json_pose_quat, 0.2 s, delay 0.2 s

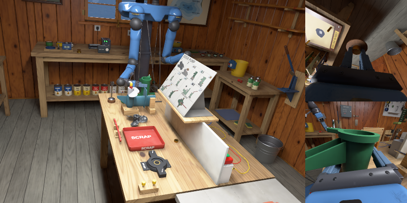R 415 -254 911, 53 85 -1, 83 -52 22, 88. L 394 257 934, 34 3 -94, -8 100 0, 24. Base. Camera 2082 -1302 1623, -76 52 -40, 52 85 11
{"right": {"position": [0.415, -0.254, 0.911], "rotation": [0.272, -0.580, -0.410, -0.650], "gripper": 0.088}, "left": {"position": [0.394, 0.257, 0.934], "rotation": [0.173, -0.041, 0.984, 0.008], "gripper": 0.024}, "base": [0.000, 0.000, 0.000]}

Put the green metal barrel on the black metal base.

{"right": {"position": [0.417, -0.246, 0.888], "rotation": [0.250, -0.559, -0.430, -0.663], "gripper": 0.078}, "left": {"position": [0.392, 0.257, 0.935], "rotation": [0.174, -0.042, 0.984, 0.008], "gripper": 0.000}}
